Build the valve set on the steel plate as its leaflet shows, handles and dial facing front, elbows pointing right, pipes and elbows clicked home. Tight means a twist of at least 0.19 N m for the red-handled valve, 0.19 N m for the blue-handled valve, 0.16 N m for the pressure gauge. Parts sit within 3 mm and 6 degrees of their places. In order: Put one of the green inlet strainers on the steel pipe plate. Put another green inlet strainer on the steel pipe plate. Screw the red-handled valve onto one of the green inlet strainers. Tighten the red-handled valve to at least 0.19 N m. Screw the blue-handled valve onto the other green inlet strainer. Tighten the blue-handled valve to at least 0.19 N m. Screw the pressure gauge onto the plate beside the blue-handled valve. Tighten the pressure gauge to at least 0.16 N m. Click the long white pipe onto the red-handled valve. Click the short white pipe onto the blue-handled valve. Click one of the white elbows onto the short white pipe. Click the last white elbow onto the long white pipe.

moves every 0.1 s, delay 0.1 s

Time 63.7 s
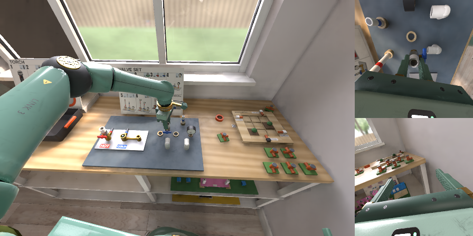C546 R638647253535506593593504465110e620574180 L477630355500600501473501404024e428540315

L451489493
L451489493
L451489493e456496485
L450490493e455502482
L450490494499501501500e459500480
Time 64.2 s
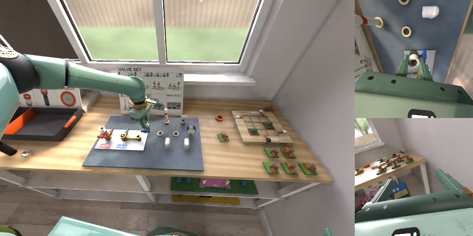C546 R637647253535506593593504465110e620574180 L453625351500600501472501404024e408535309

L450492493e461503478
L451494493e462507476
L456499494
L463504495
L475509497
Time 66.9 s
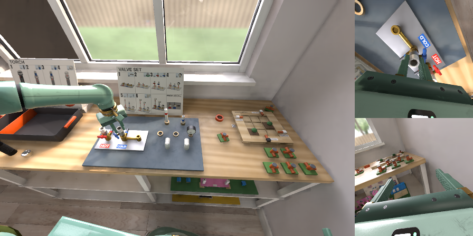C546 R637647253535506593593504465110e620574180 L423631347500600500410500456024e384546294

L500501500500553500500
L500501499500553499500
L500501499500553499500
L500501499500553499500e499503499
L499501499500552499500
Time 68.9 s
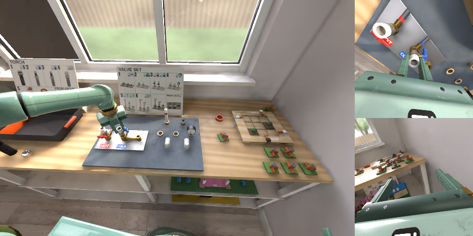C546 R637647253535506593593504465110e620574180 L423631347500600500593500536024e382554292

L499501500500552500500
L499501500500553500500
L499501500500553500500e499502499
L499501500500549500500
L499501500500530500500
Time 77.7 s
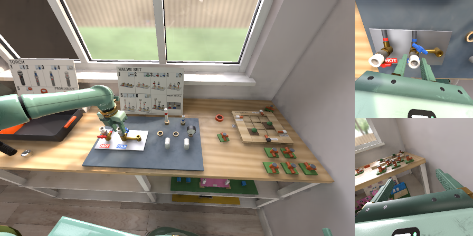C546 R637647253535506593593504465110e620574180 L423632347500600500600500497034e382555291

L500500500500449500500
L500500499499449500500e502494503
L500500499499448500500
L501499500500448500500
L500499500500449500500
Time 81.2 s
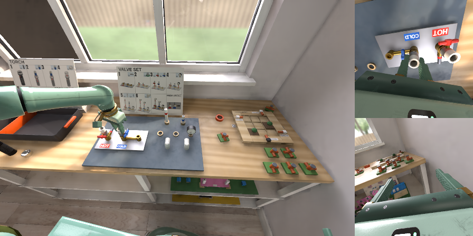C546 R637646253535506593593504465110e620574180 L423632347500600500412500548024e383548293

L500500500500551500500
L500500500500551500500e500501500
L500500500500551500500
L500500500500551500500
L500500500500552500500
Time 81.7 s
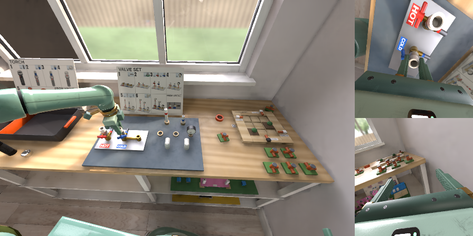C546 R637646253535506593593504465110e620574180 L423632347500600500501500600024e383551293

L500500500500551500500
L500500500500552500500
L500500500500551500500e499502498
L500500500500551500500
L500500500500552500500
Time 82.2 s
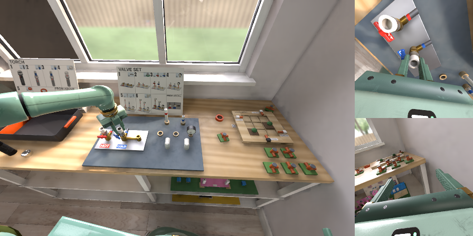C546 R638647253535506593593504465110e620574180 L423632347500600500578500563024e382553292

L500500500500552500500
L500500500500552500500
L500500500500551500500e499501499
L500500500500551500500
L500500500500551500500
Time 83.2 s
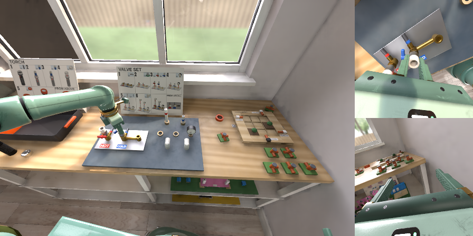C546 R637647253535506593593504465110e620574180 L423632347500600500569500428024e382557291

hold
L500500500500498500500
L500500500500482500500
L500499500500463500500e501495502
L500499500500453500500
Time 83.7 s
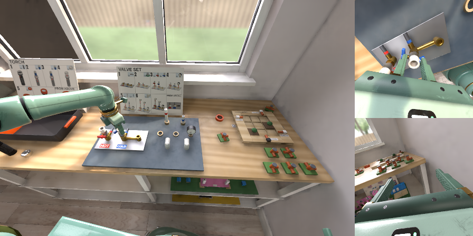C546 R637646253535506593593504465110e620574180 L423632347500600500586500450034e382556291

L500500499500450500500
L500500499500450500500
L500499500500450500500
L500499500500450500500e501494502
L500500500500450500500
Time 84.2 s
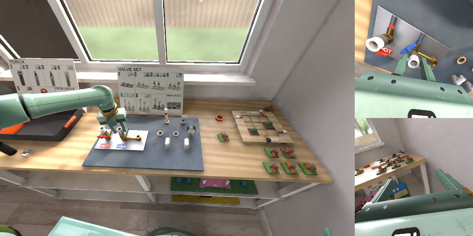C546 R637647253535506593593504465110e620574180 L423632347500600500591500541034e382554292

L500500500500450500500
L500500499500450500500
L500499499500450500500
L500499500500451500500e501494501
L500500500499450500500
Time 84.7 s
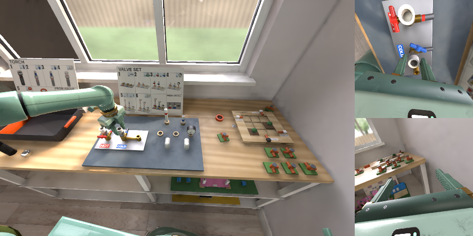C546 R637647253535506593593504465110e620574180 L423632347500600500528500596034e382553292

L500500500499450500500
L500500499500450500500
L500499500500451500500
L500499500500451500500e502494503
L500500500500450500500
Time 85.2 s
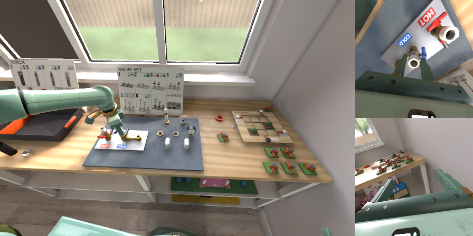C546 R638647253535506593593504465110e620574180 L423632347500600500439500579034e383551293

L500499500500450500500
L500499500500451500500
L500499500500450500500
L500500499500452500500e502494502
L500500499500467499500
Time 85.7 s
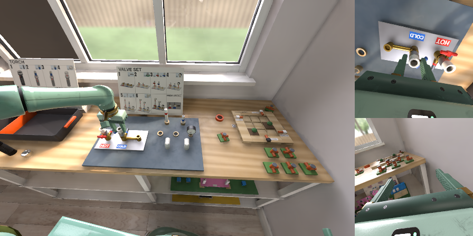C546 R637646253535506593593504465110e620574180 L423632347500600500400500496034e384548294

L500500500500487499500
hold
L500500500500500500480
hold
L500499499
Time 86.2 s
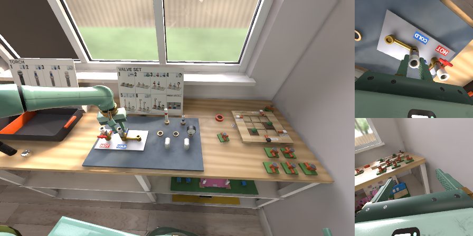C546 R638647253535506593593504465110e620574180 L423632347500600500403500475024e384547294

hold
L500499499500502500500
L500499499500517500500
L500499499500537500500
L500499499500547500500
L500499499500549500500
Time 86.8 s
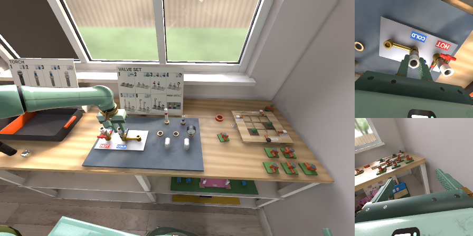C546 R637647253535506593593504465110e620574180 L423632347500600500401500512024e384548293

L500499499500549500500e500502500
L500499500500550500500
L500499500500549500500
L500499500501549500500
L499499500501550500500
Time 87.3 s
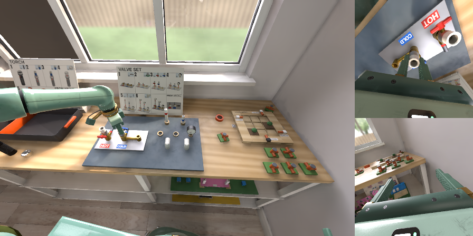C546 R637647253535506593593504465110e620574180 L423632347500600500443500582024e383550293

L499499500500549500500
L499499500501549500500e499501499
L499499500501549500500
L499499500500550500500
L499499501500549500500
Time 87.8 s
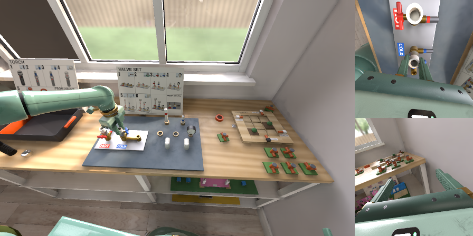C546 R637647253535506593593504465110e620574180 L423632347500600500534500594024e383552293

L499499501501549500500
L500499501501549499500
L500499501500549499500e500500500
L500499501500549500500
L500499501501549500500
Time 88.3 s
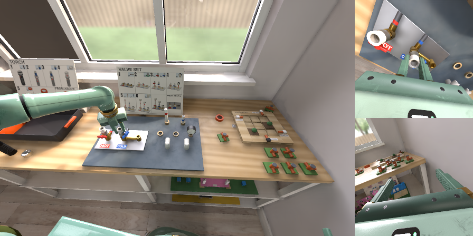C546 R637647253535506593593504465110e620574180 L423632347500600500598500519024e383554292

L500499501501550499500
L500499501500546499500
L500499501500540499500
L500499501500532499500
L501499501500522499500
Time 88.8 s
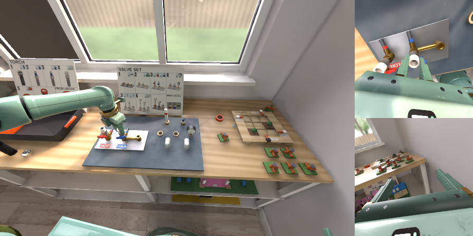C546 R637647253535506593593504465110e620574180 L423632347500600500580500440025e382557291

L501499501500513499500
hold
hold
L500500500500500500500
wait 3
L500500500500500500517
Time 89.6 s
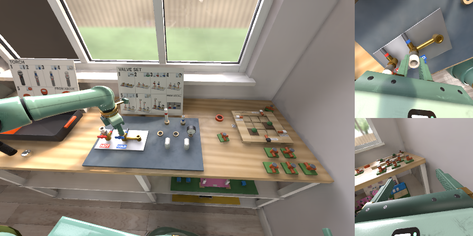C546 R637647253535506593593504465110e620574180 L423632347500600500570500429024e382557291

hold
hold
hold
L501491500
L503483500500499499500
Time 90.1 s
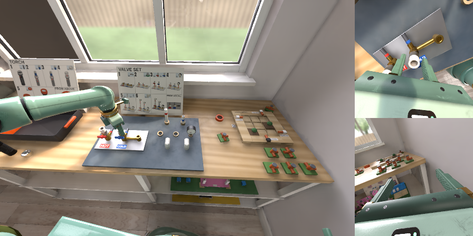C546 R637647253535506593593504465110e620574180 L423632347500600499570500428041e382557291

L513478501501491500500
L525478503500481500500
L538484504500472500500
L546491504500466500500
L549496504500464500500
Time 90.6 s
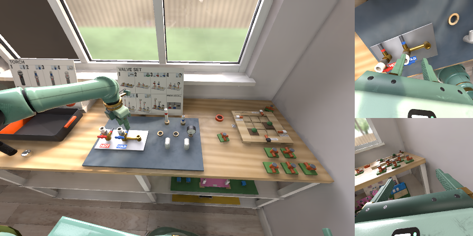C546 R637647253535506593593504465110e620574180 L436622348500600500589500455041e389553298

L549499504500463500503
L550500504500462500500e537493523
L550500504500463499500
L549500504500463499500
L549500504500463500500
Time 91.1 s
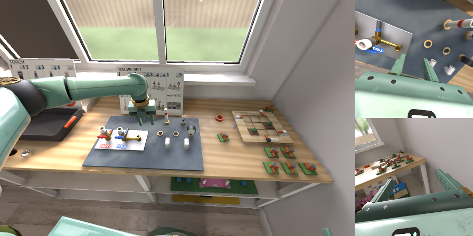C546 R637647253535506593593504464110e620574180 L461622351500600500599500517044e405551308

L549500504500463500500
L549500504501463500500
L549501504501462500500
L549501504500463500500e551496504
L549502504500463500500e552498500
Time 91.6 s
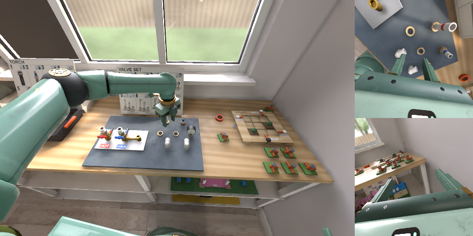C546 R637647253535506593593504464110e620574180 L488623354499600500563500577044e430549315

L548504504501464500500e552502496
L543509503501468500500
L535513502500474499500
L522515502500483499500
L510514501501491500500
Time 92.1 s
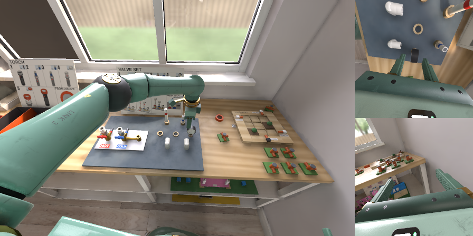C546 R637647253535506593593504464110e620574180 L513627356499600500503500600044e460554312

L503509500501496500500
hold
hold
hold
L500507501500502500500
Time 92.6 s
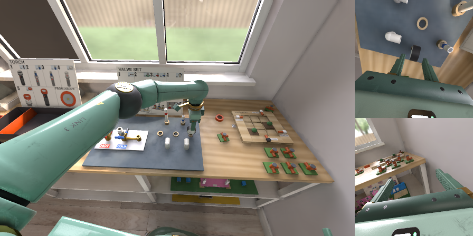C546 R637647253535506593593504465110e620574180 L515630357499600500497500600044e462555312

L500515501500504500500
L500518501500504500500
L499518501500503500500
L499516499
L499512500501501500500
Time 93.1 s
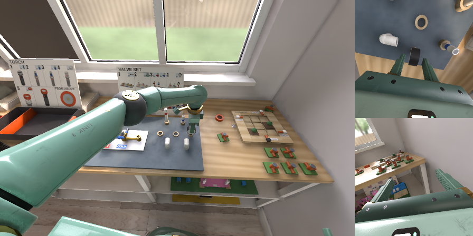C546 R637647253535506593593504465110e620574180 L515639357499600500503500600044e466562309

L500507500
hold
hold
L500499500500500500467
hold
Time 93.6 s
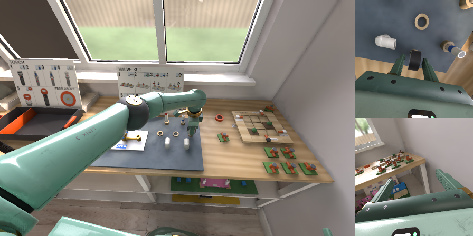C546 R637647253535506593593504465110e620574180 L515641357499600501504500600044e466563309

hold
hold
hold
hold
L500492499
L497484499
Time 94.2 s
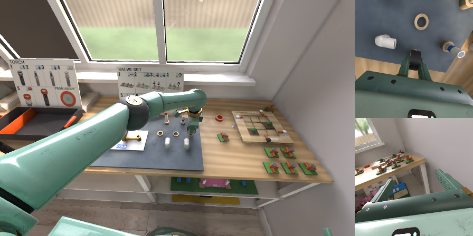C546 R637647253535506593593504465110e620574180 L515640357499600501504499600021e466563309

L484480498e472479514
L470480496e457475517
L459483495e449477514
L453486494e447481509
L450488493e447484504
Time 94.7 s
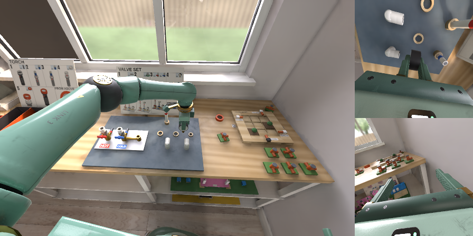C546 R637646253535506593593504465110e620574180 L498631355499600501504499600021e443551316

L450489493e449485500
L450491493e453487497
L450491494
L450490494
L450490493
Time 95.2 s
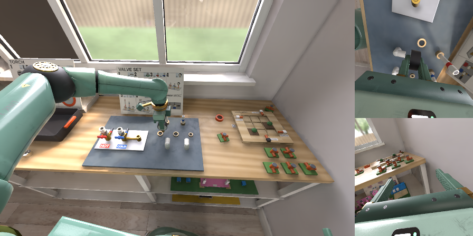C546 R637647253535506593593504465110e620574180 L474626351500600501504499600021e421545314

L449491494
L450495494
L455500494
L462504495
L475509497e485502491
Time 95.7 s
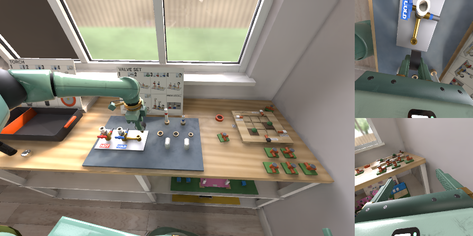C546 R638647253535506593593504465110e620574180 L447624347500600500504500600021e396544303

L487512499
L495508500500499500500
hold
L499500499
hold
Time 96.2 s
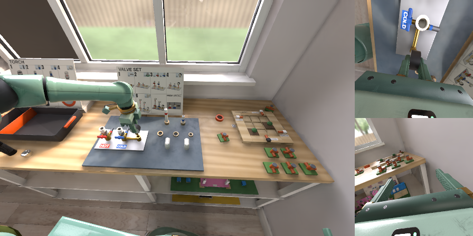C546 R637647253535506593593504465110e620574180 L444628347500600500503500600021e394544302

hold
hold
L501500500
L501502499
L501504499
L500505499
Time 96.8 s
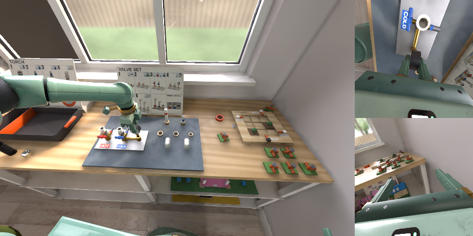C546 R637647253535506593593504465110e620574180 L444629346500600500503500600021e394545302

L500504500
L500504500
L500504500
L500504499
L500504499
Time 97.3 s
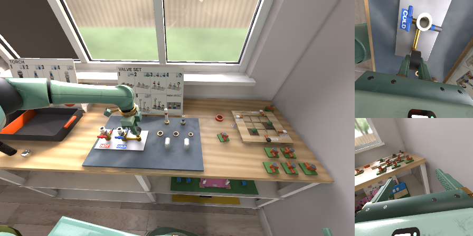C546 R637647253535506593593504465110e620574180 L444631346500600500503500600021e395546303

L500505499
L500503500
hold
hold
L500501500500522500500
L500501500500543500500
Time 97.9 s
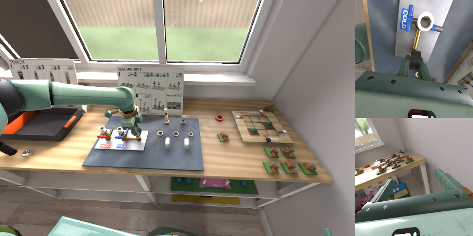C546 R637647253535506593593504465110e620574180 L444633346499600500507500600021e395548303

L500501500500551500500
L500501500500552500500e499504499
L500501500500552500500
L500501500500551500500
L500501500500551500500
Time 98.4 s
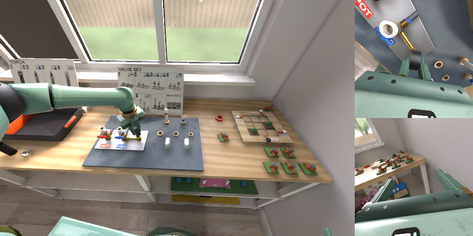C546 R637647253535506593593504465110e620574181 L444633346500600500580500560021e394550302

L500501500500548500500
L500501500500530500500
hold
hold
hold
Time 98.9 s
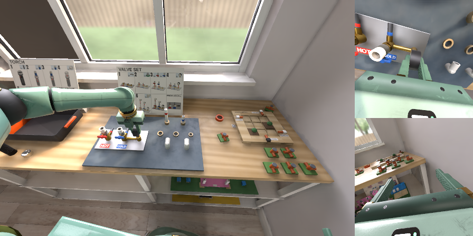C546 R637647253535506593593504465110e620574180 L444633346500600500600500499021e393553301

L500500500
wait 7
L500500500500500500540
L500500500500500500540
L500500500500500500525
hold
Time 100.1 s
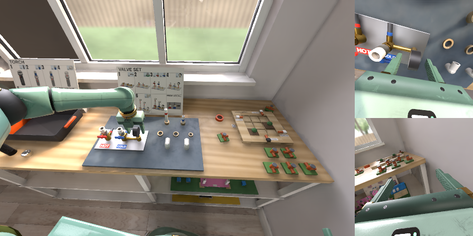C546 R637647253535506593593504465110e620574180 L444633346500600500600500499061e393553301

L500499499500495500500
L500500500500476500500
L499501501500458500500
L500501500500450500500
L500500500500448500500
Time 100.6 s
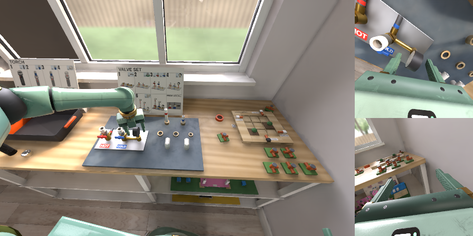C546 R637647253535506593593504465110e620574180 L444633346500600500586500551064e393552301

L500499500500449501500e505492504
L500499500500449500500
L500500500500449500500
L499500499500449500500
L500499500500449500500e504492503
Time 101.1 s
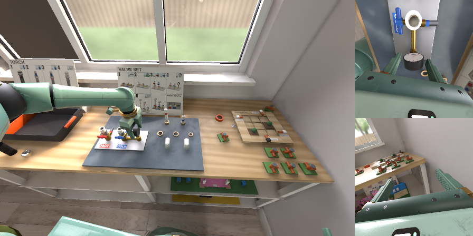C546 R638647253535506593593504465110e620574180 L444633346499600500507500600064e395549303

L500499500500448500500
L500499500500448500500
L500500499500449500500
L500500499500449500500e503492502
L500500500500449500500
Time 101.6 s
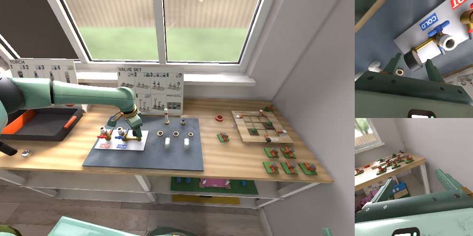C546 R637647253535506593593504465110e620574180 L444633346499600500420499560064e396545304

L500499500500449500500
L500499500500448500500e500500500
L500500499500449500500
L499500500500448500500
L500499500500449500500e499499499
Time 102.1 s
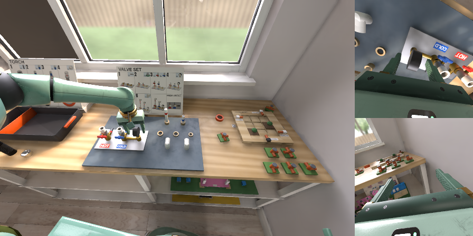C546 R637646253535506593593504465110e620574180 L444633346499600500406499467064e397543304

L500499500500449500500
L500500499501448500500
L500500500501448500500e500501500
L500499500500449500500
L500500500500454500500
